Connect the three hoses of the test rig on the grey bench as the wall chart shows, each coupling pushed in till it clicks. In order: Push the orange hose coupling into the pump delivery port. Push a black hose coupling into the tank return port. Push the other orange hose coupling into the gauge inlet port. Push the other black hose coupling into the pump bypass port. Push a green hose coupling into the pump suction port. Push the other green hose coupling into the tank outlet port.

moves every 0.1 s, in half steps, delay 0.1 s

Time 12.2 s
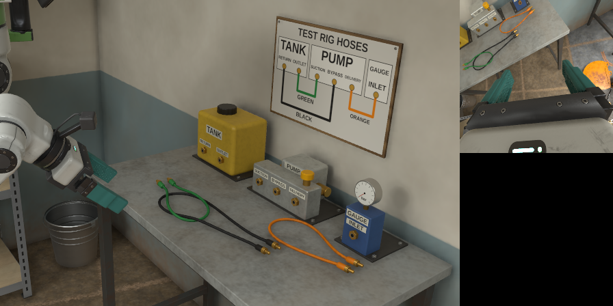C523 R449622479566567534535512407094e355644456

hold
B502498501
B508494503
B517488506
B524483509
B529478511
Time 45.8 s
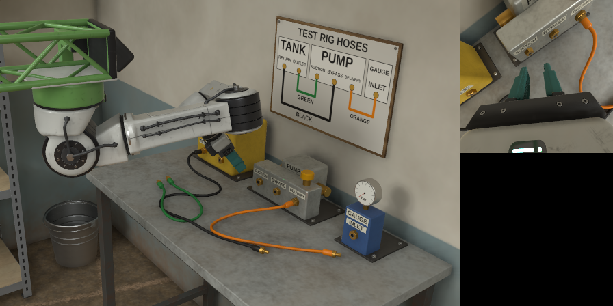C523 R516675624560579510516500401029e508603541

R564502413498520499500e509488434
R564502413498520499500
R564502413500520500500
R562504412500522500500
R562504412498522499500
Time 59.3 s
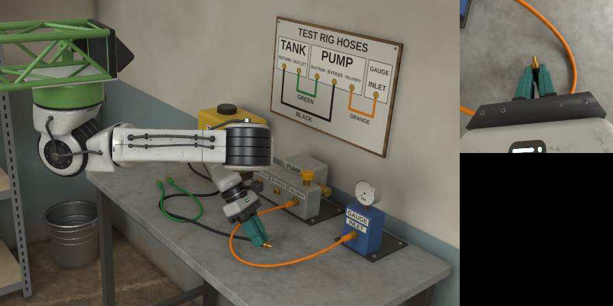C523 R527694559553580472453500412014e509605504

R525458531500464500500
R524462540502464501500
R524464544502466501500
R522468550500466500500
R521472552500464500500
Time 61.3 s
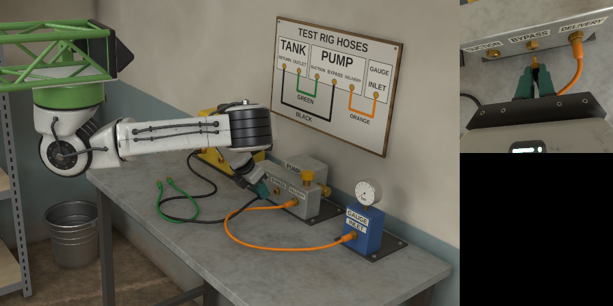C523 R529689613547581535560500420014e510604520

hold
R508500505500502500500
R517500511500504500500
R516498513
R514498511
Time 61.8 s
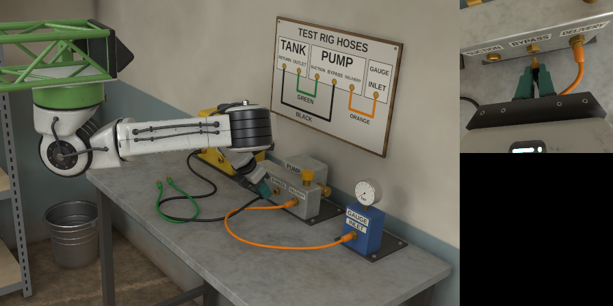C523 R532690615547581534559500419014e510604521

R516498513
R517498514
R521498516
R522498517
R524498515
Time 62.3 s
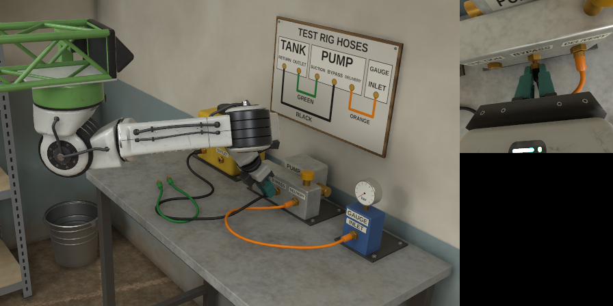C523 R534689617546583533559500419014e510605523

R520498513
R507498504
R500498500
R498498499
hold
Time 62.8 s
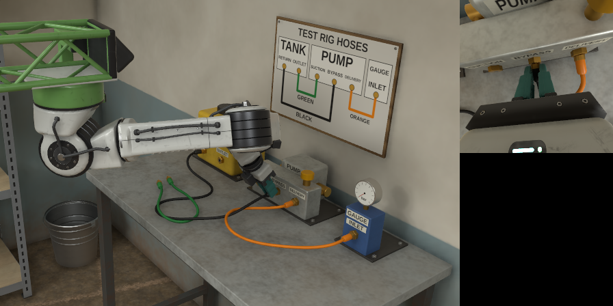C523 R535689617547582534559500419014e510606523

R498500499
hold
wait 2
R508500505
R516500513
R517500514
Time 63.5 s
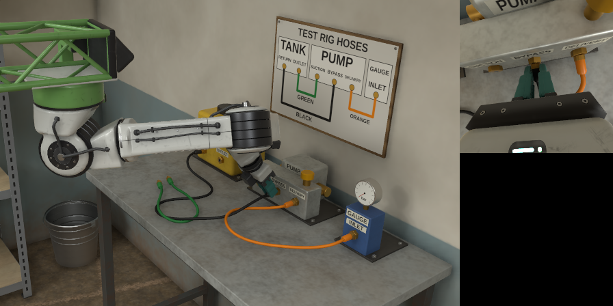C523 R535689617546582534559500419014e510606523

R517500511
R508500505
R503500499
R500500500
hold
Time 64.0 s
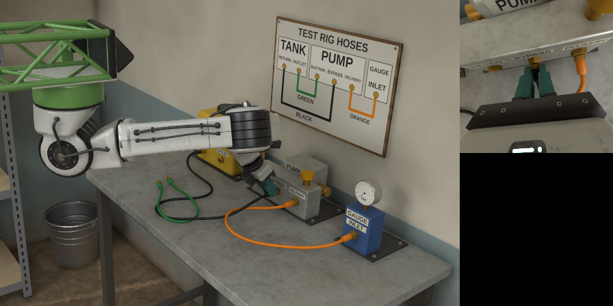C523 R535689617547582534559500419014e510606523

hold
R502500501500500500516
hold
hold
hold
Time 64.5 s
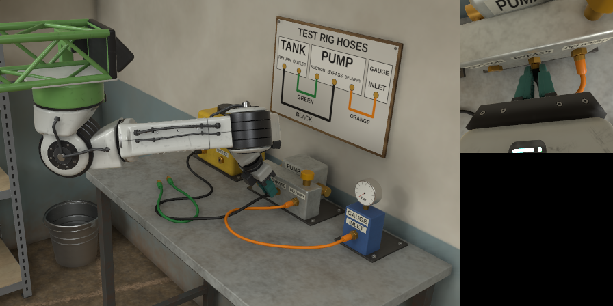C523 R535689618547582534559500419020e510606523

hold
hold
R491488496
R478472490501498498500e495470492
R460454488501494498500e494460484
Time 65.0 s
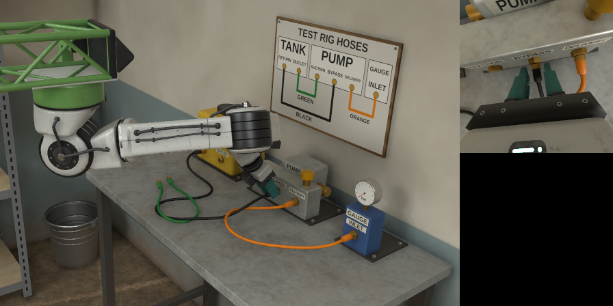C523 R534688617547581534559500419030e510603522

R440442490501488498500e491452477
R427448498501480498500e490456482
R426466514500472500500
R430482526500466500500
R434490531500464500500
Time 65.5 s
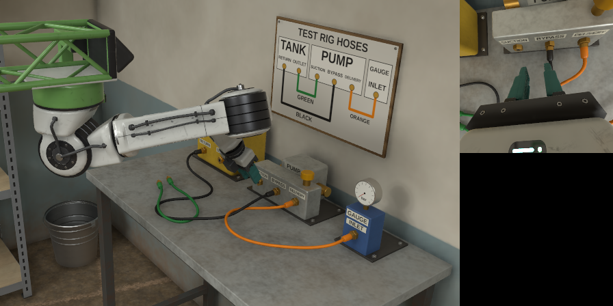C523 R517676618541581543572500431030e508594519

R437494531502462501500
R437496531502462501500
R439496532502464501500e499496516
R438496534500464500500
R439498532501464498500
